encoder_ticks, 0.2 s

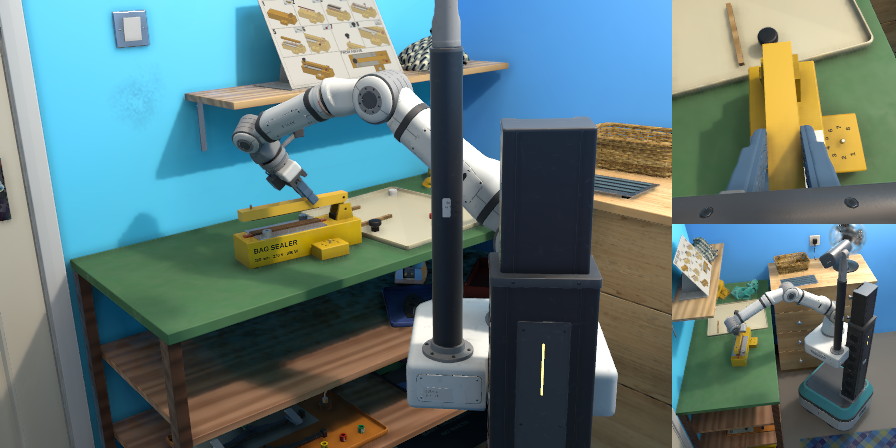R joints -64 46 65 145 -88 123, 442 497 135, 40 -48 -78, -78 -63 -1, 27. Torso joints 388. Base. Camera -1305 112 624, 94 17 -30, 17 -98 -5
1318,2571,2792,3701,1050,3447,27,388,0,0,2048

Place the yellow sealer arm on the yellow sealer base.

1318,2577,2806,3701,1066,3457,0,388,0,0,2048
